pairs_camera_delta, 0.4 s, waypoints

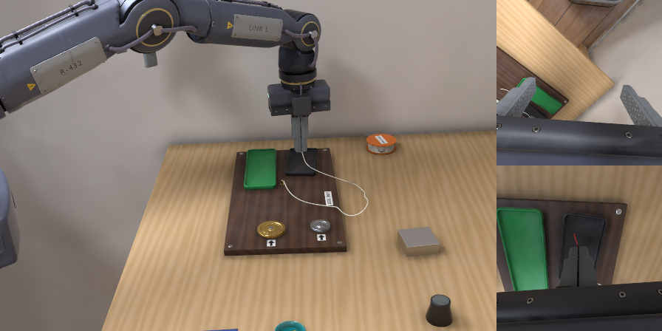R 101 -40 1246, 7 90 44, 99 -10 5, 0. L -201 -200 1142, 6 90 44, -57 -33 75, 110. Camera 568, -7 -90 -44

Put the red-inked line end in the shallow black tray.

R: position x=+2 y=+15 z=+8 rotation rx=+0.0 ry=+0.1 rz=-0.1 grip=+3 | L: position x=+0 y=+0 z=+0
